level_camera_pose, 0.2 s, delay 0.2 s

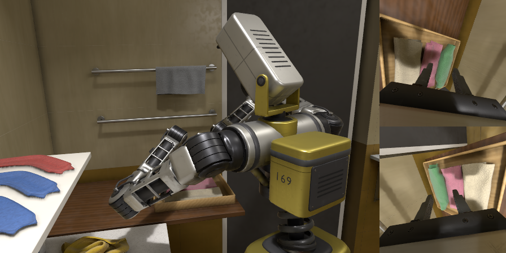R 77 401 1097, -15 73 67, 13 68 -72, 48. L -88 399 1069, -17 73 66, -12 -69 72, 48. Base. Camera 571, -1 23 97, 100 3 0
R519600524485573567513568428048 L478600517483573566488431572048 B500500500

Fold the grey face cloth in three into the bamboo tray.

R518591531483562576511578439051 L477591523481562576489422561051
